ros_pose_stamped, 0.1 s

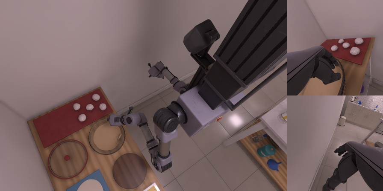R 561 -171 824, 31 6 -95, -14 -98 -11, 96, tips 15 -12 123, 26 105 124, 5 106 125, -16 106 122, -40 102 103. L 322 374 963, 23 -2 -97, -58 -81 -13, 21, tips 15 -29 125, 22 -65 125, 5 -65 125, -11 -40 66, -27 -37 59. Base. Camera -132 549 2242, 35 -32 -88, -54 -84 8
right_pose: {position: {x: 0.5612, y: -0.1710, z: 0.8243}, orientation: {x: -0.984, y: 0.078, z: -0.156, w: 0.045}}
right_gripper: {position: 0.0960}
right_thumb: {thumb_x: 0.0150, thumb_y: -0.0121, thumb_z: 0.1231}
right_index: {index_x: 0.0259, index_y: 0.1054, index_z: 0.1244}
right_middle: {middle_x: 0.0050, middle_y: 0.1063, middle_z: 0.1253}
right_ring: {ring_x: -0.0161, ring_y: 0.1062, ring_z: 0.1217}
right_little: {little_x: -0.0397, little_y: 0.1020, little_z: 0.1032}
left_pose: {position: {x: 0.3222, y: 0.3744, z: 0.9634}, orientation: {x: -0.944, y: 0.309, z: -0.115, w: 0.029}}
left_gripper: {position: 0.0211}
left_thumb: {thumb_x: 0.0147, thumb_y: -0.0287, thumb_z: 0.1246}
left_index: {index_x: 0.0221, index_y: -0.0649, index_z: 0.1253}
left_middle: {middle_x: 0.0050, middle_y: -0.0646, middle_z: 0.1254}
left_ring: {ring_x: -0.0113, ring_y: -0.0400, ring_z: 0.0657}
left_little: {little_x: -0.0270, little_y: -0.0373, little_z: 0.0593}
base: {forward: 0.0000, left: 0.0000, turn_left: 0.000}

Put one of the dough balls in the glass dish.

right_pose: {position: {x: 0.5617, y: -0.1705, z: 0.8245}, orientation: {x: -0.984, y: 0.078, z: -0.156, w: 0.045}}
right_thumb: {thumb_x: 0.0150, thumb_y: -0.0120, thumb_z: 0.1231}
left_pose: {position: {x: 0.3490, y: 0.3794, z: 0.9588}, orientation: {x: -0.946, y: 0.275, z: -0.169, w: 0.023}}
left_gripper: {position: 0.0356}
left_thumb: {thumb_x: 0.0147, thumb_y: -0.0200, thumb_z: 0.1246}
left_index: {index_x: 0.0231, index_y: -0.0736, index_z: 0.1253}
left_middle: {middle_x: 0.0050, middle_y: -0.0739, middle_z: 0.1254}
left_ring: {ring_x: -0.0115, ring_y: -0.0400, ring_z: 0.0658}
left_little: {little_x: -0.0274, little_y: -0.0378, little_z: 0.0589}
base: {forward: -0.0001, left: 0.0000, turn_left: 0.000}
